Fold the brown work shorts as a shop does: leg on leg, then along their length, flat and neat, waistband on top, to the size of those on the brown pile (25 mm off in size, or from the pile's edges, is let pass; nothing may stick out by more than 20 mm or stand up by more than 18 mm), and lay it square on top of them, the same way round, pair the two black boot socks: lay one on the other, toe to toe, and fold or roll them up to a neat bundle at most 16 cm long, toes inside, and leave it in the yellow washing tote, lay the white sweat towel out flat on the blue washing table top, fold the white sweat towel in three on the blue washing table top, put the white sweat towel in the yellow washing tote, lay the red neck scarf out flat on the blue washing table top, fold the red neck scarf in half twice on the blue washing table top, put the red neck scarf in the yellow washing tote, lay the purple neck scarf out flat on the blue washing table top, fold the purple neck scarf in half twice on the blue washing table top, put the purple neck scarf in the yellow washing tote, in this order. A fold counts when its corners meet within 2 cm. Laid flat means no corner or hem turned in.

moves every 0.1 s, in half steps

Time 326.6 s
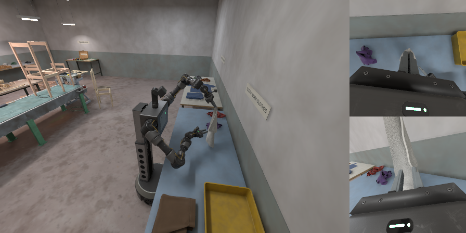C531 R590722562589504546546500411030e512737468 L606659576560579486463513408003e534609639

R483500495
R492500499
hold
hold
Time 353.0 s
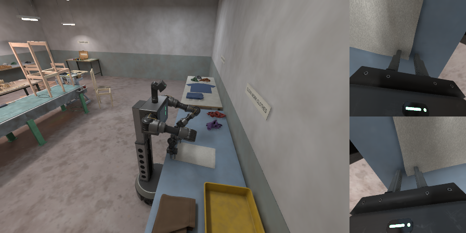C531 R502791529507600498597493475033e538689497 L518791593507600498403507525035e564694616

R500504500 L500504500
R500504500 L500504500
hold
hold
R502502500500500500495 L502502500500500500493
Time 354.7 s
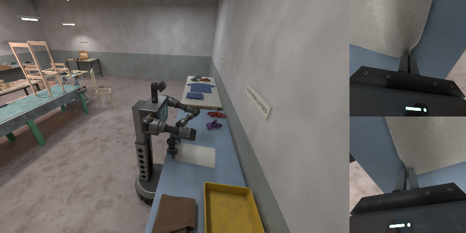C531 R505792528515599497596485476008e539689500 L522792592515599496404515525004e563694613

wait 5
L502506500
hold
L502504500
R502506500
hold
hold
R502504500
hold
hold
hold
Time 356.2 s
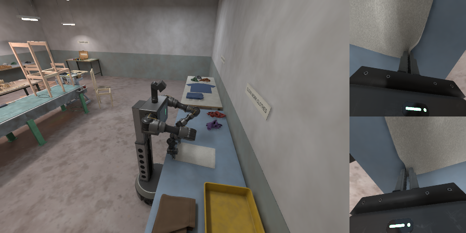C531 R505792528515599497596485476009e539689500 L522792592515599496404515524004e563694613

hold
R502506500
hold
hold
R502504500
L502506500
hold
hold
R502506500 L502504500
hold
hold
R502504500
hold
hold
R502506500 L502506500
hold
L502504500
R502504500
hold
hold
R502506500
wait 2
R502504500
L502506500
hold
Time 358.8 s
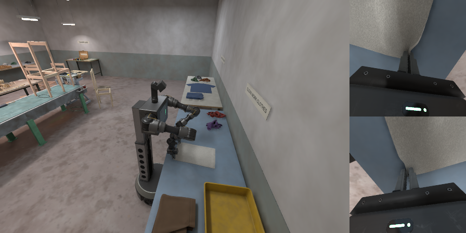C531 R505792528515599497596485476008e539689500 L522792592515599496404515524004e563694613

R502506500
L500504500
hold
L502506500
R502504500
hold
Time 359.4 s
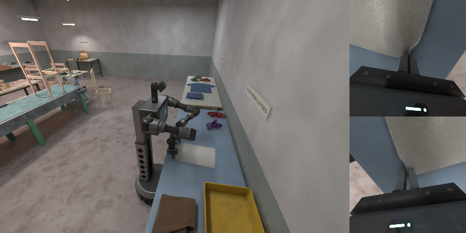C531 R505792528515599497596485476008e539689500 L522792592515599496404515524004e563694613

hold
L500504500
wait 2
Re497506496 L502502500
R502502500e496508490 L502500500
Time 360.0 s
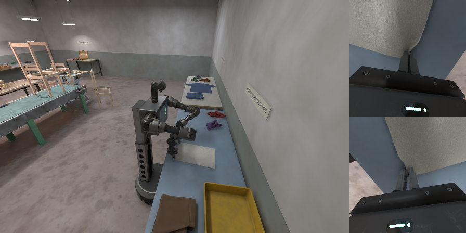C531 R505792528515599497596485476008e538690500 L522792592515599496404515525004e563694613

R502500500e496508490
Re497506494 L500500500
R502500500e497506492 L500498500
R502494500e496504490 L502494500
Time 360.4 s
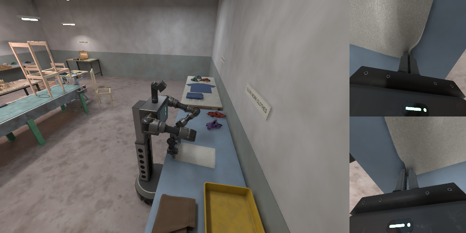C531 R505791528515599497596485476007e538690499 L522791592515599496404515525003e563694613

R502488500498500500500e500502490 L502486500
R504480499e501496492 L504478499
R508470497500500500495e500484490 L508470499
R512462496e502472488 L510464496
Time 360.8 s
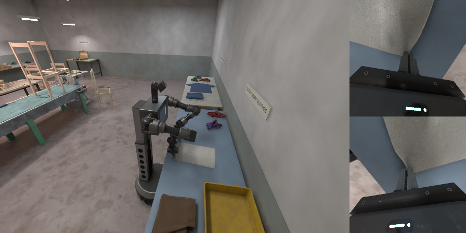C531 R506787528515599496596485476005e538689497 L523787592515599496404515525003e564690612

R517456495500500502500 L517456495502500502500
R523454494501500506500 L523452492503500506500
R531456493501500508500 L531454491501500508500
R539458492502500510500 L539458490502500510500
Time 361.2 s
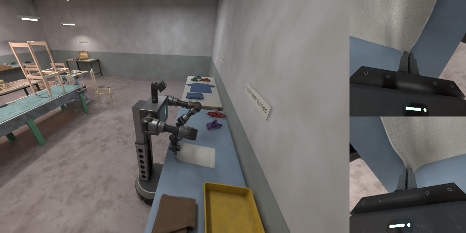C531 R511778527512599497596488476003e539679490 L527778590512599497404512525003e567678616

R547462488502500510500 L545462491502500510500
R549466488504500510500 L549466488504500512500
R550472486504500512500 L550472486504500512500
R550476486504500514500 L550476486502500512500
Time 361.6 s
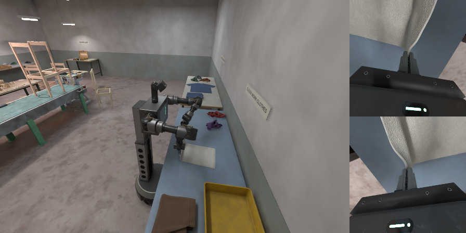C531 R520771524504600498597495476003e535669477 L537770588504600500403504525003e569669626

R554480485504500514500 L553480488502500514500
R555484487504500514500 L555484487502500514500
R554488485504500514500e491480481 L554488485502500514500e498480512
R556492485502500512500 L556492485504500512500
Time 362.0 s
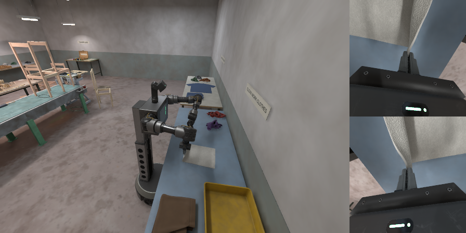C531 R532767521494600501597506476003e532664469 L548767585494600501403494525003e570665632

R556498485502500512500 L556498485504500512500
R556504485502500512500 L556504485504500512500
R556508485504500512500 L557508487502500512500
R556512485504500512500 L557512487502500512500
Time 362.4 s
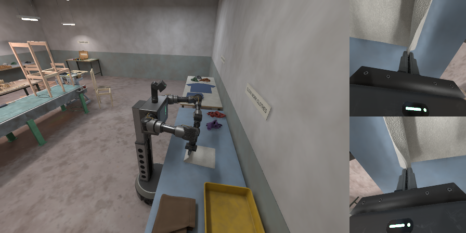C531 R544767518485599503596515476003e532664470 L560767582486599504404485525003e569664630

R554516485502502512500 L555516487502500512500
R552518486502502512500 L554518485504500512500
R550522486502500512500 L551522488504500512500
R548530486504500512500 L547528488504500512500
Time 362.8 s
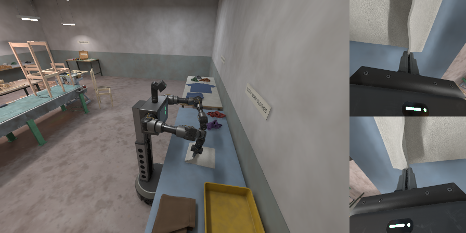C531 R555771515477597505594524476003e535668475 L571771579477597506406476524003e569668623

R543536489504500512500 L543536489504500512500
R541540489502500512500 L539542492504500512500
R531540491502500510500 L531540493504500510500
R523536492501500508500 L525536494501500508500e479552447
